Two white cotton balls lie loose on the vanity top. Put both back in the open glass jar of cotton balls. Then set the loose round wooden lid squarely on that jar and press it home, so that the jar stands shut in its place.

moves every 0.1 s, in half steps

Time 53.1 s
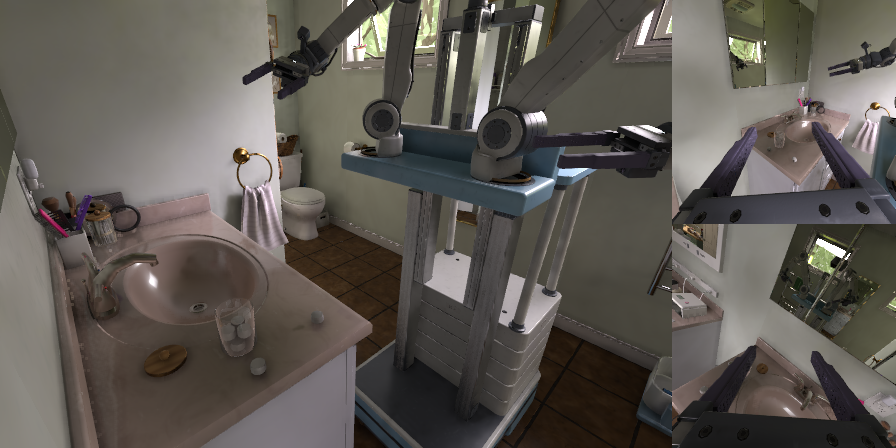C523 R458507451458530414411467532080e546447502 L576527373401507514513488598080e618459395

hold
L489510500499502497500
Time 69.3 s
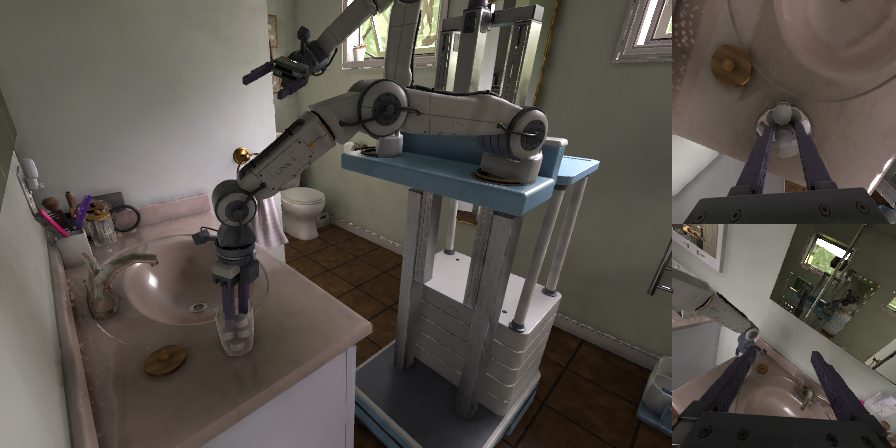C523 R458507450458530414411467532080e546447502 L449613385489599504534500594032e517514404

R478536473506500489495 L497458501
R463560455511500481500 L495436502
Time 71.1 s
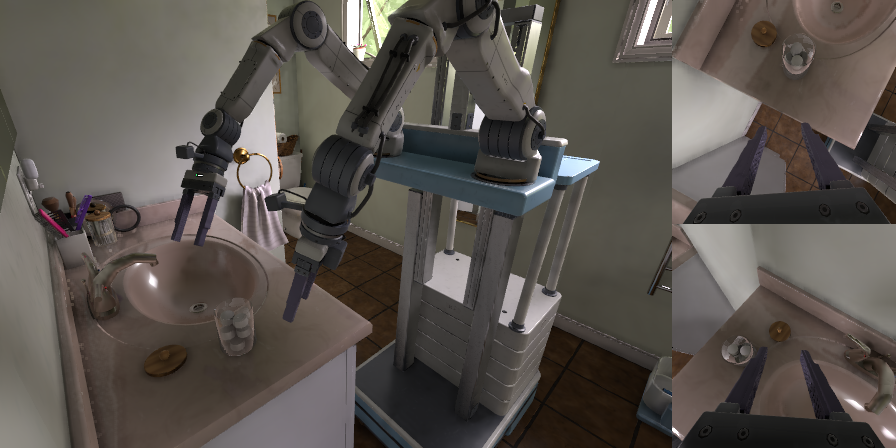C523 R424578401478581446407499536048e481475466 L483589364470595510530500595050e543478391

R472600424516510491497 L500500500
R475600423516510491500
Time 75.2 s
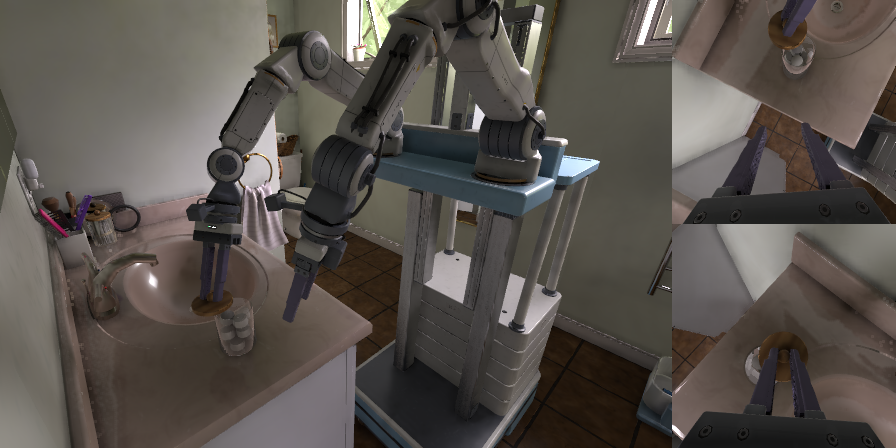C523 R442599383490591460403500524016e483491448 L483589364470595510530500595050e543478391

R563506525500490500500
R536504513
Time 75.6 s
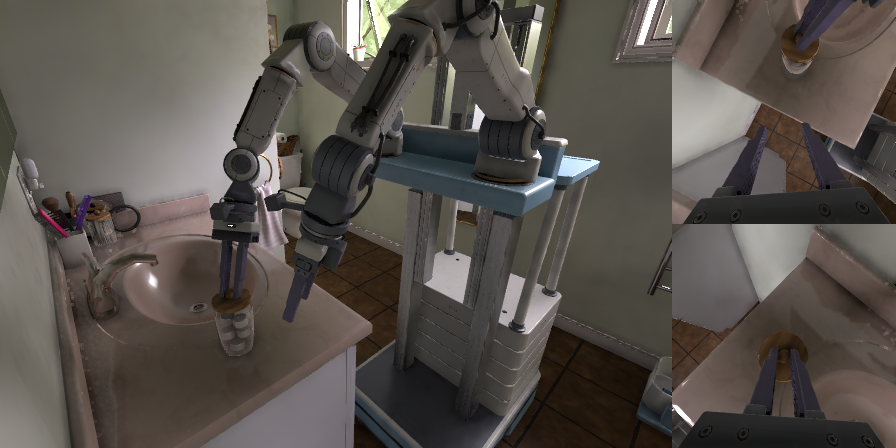C523 R448600385491591459402500521016e486487448 L483589364470595510530500595050e543478391

hold
hold
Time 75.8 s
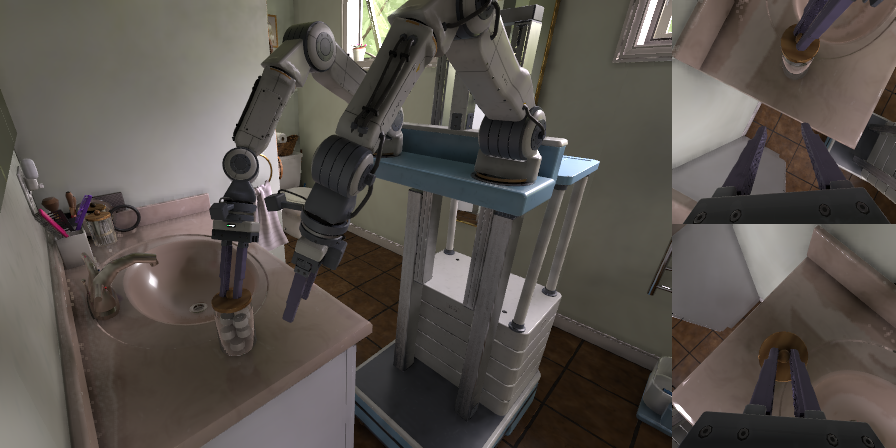C523 R448599385491591460402500521016e486487448 L483589364470595510530500595050e543478391

hold
R498510499
R498520499
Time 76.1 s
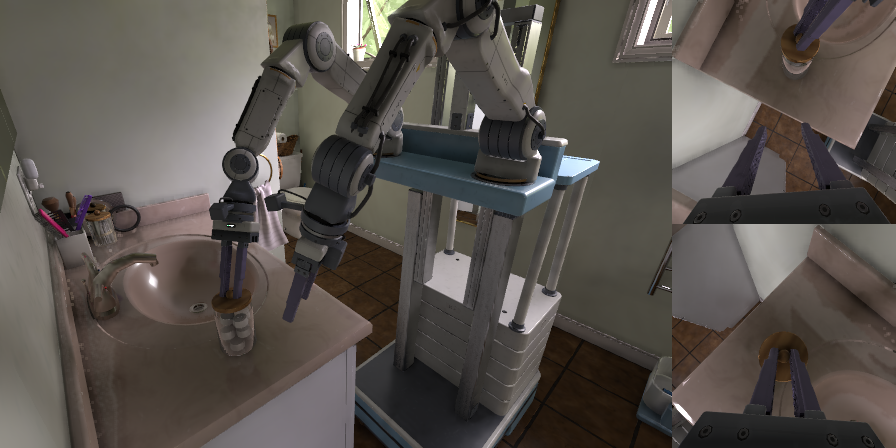C523 R448600385492591460402500521016e486487448 L483589364470595510530500595050e543478391

R498526499
R500524500
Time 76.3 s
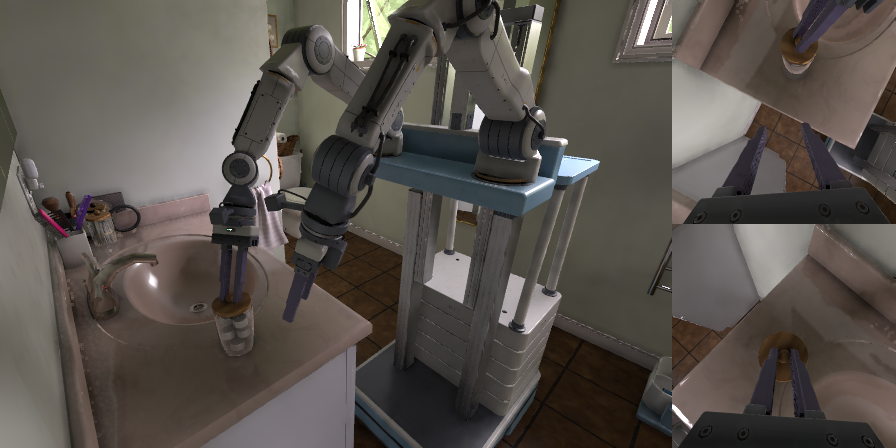C523 R448602385492591460402500521016e485489447 L483589364470595510530500595050e543478391

R500520500
R500518500
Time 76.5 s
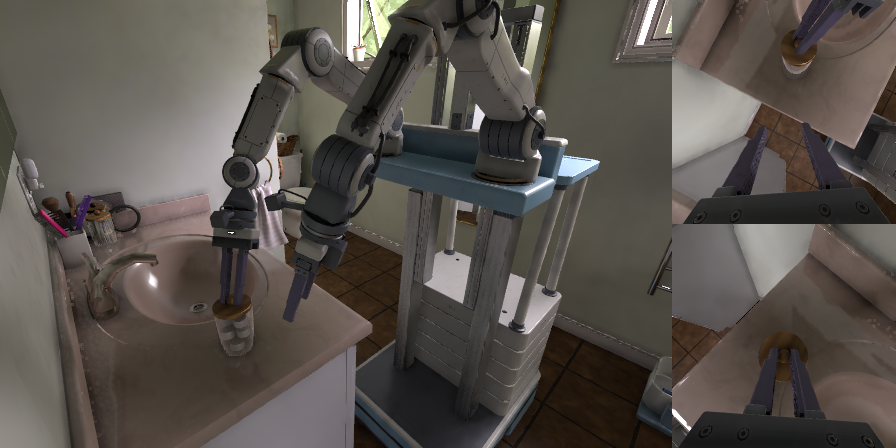C523 R448603385492591459402500521016e485490447 L483589364470595510530500595050e543478391

R499518502
R499516502
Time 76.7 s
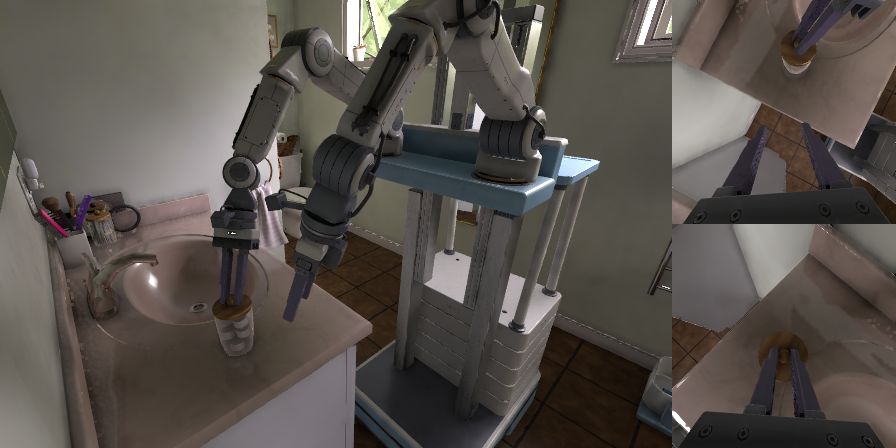C523 R448603385491591459402500521016e485490447 L483589364470595510530500595050e543478391

R499510502
R499504502
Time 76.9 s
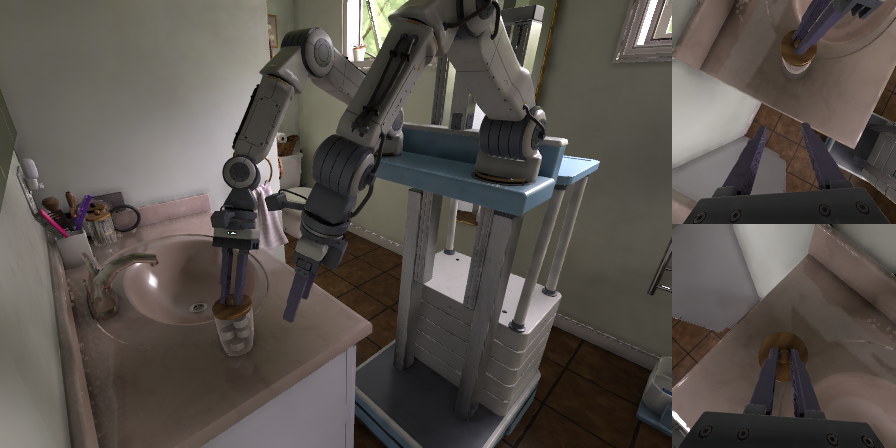C523 R448603385492591459402500521016e485490447 L483589364470595510530500595050e543478391

R499496502
R499490502
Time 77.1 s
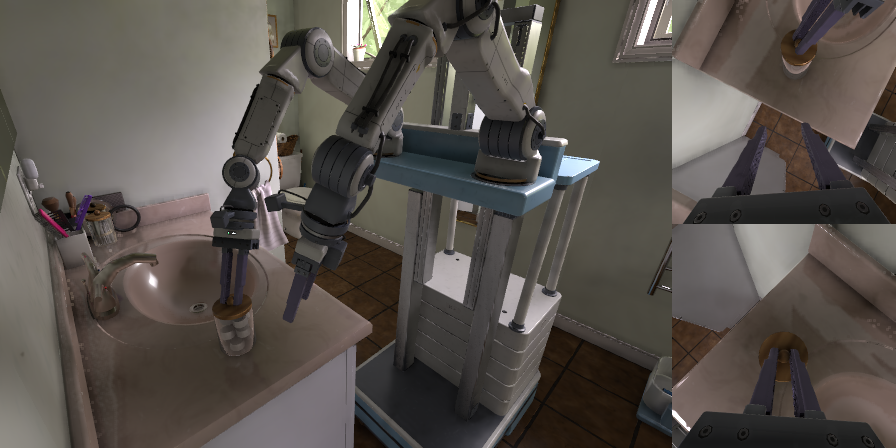C523 R448603385492591459402500521016e485490447 L483589364470595510530500595050e543478391

R500488500
hold
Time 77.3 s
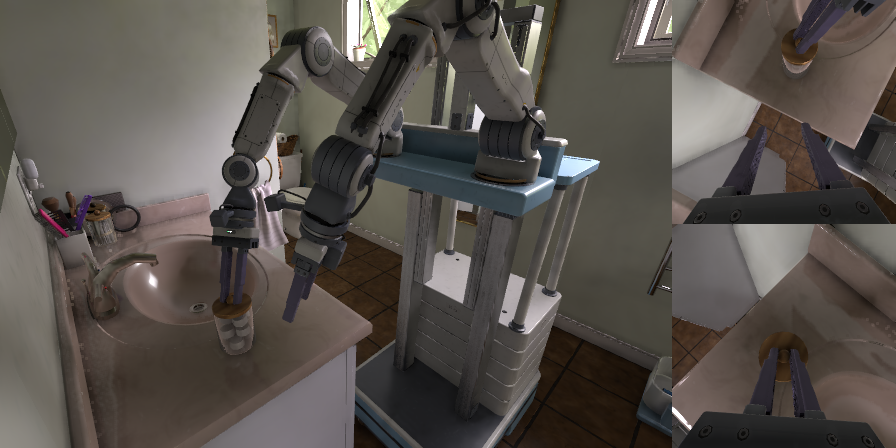C523 R448602385492591460402500521016e485489448 L483589364470595510530500595050e543478391

hold
hold
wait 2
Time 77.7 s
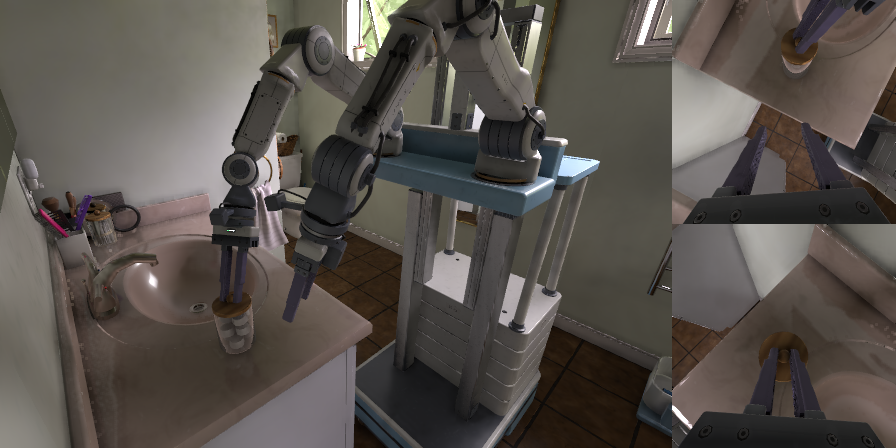C523 R448602385492591460402500521016e485489448 L483589364470595510530500595050e543478391

hold
R500496500
hold
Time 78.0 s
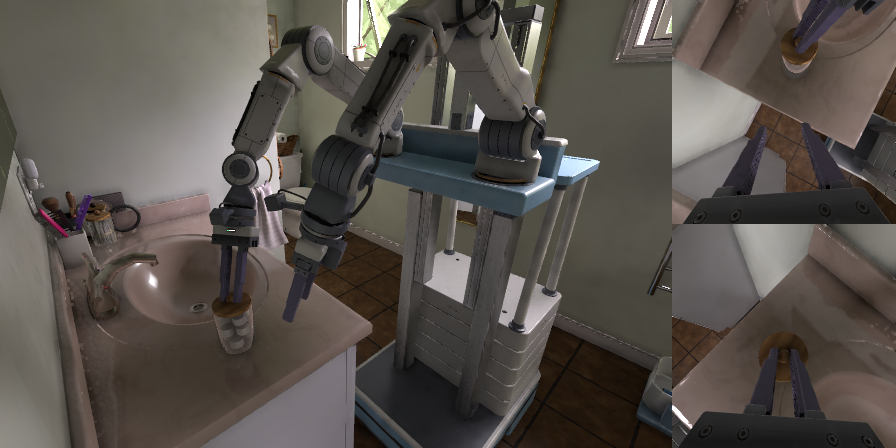C523 R448602385492591460402500521016e485489448 L483589364470595510530500595050e543478391

hold
hold
R502506501
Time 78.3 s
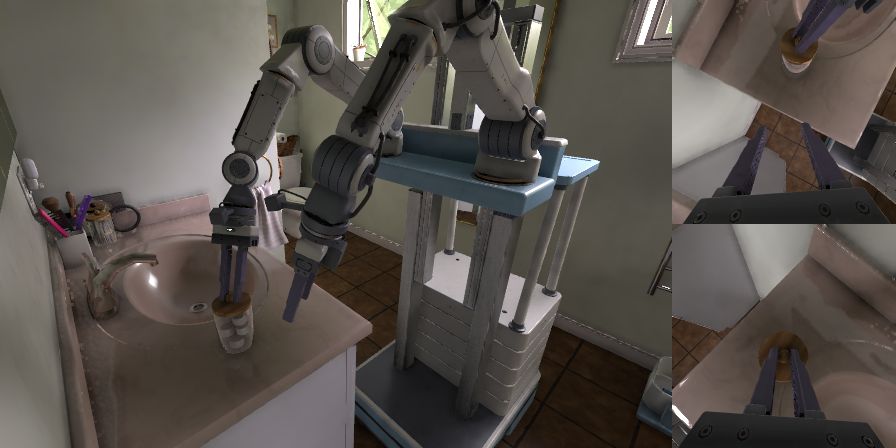C523 R448602385492591460402500521016e485489448 L483589364470595510530500595050e543478391

R502514501
hold
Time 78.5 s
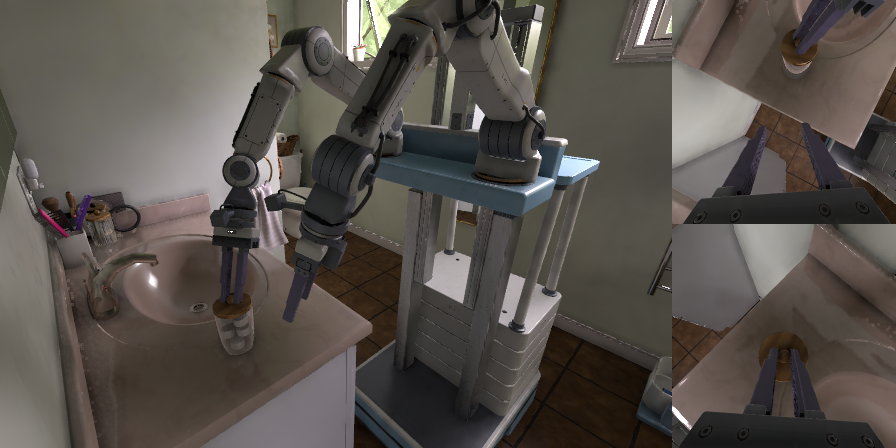C523 R448603385492591460402500521016e485489447 L483589364470595510530500595050e543478391

R500506500500500500522
hold
